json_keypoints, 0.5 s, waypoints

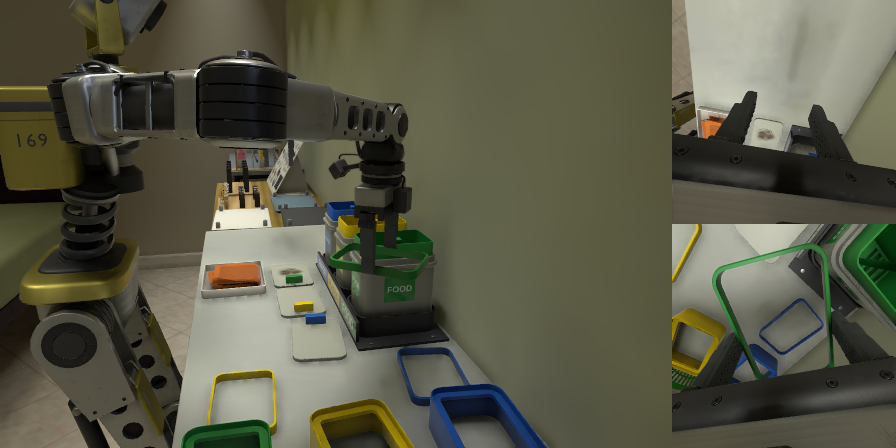R 457 -270 196, 0 0 -100, 64 77 0, 95. L 399 413 251, 0 0 -100, 100 -5 0, 58. Base. Camera 194 -959 457, 25 93 -27, 96 -26 0
{"right": {"points": [456.4, -270.4, 316.2, 419.7, -314.3, 196.0, 493.4, -226.1, 196.3]}, "left": {"points": [399.0, 412.7, 371.4, 437.8, 410.7, 251.4, 360.0, 414.5, 251.4]}, "base": [0.0, 0.0, 0.000]}

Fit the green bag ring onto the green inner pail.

{"right": {"points": [500.2, -196.9, 332.7, 484.0, -247.8, 212.7, 517.1, -146.1, 212.8]}, "left": {"points": [399.0, 412.7, 371.8, 437.9, 410.6, 251.8, 360.1, 414.4, 251.8]}}
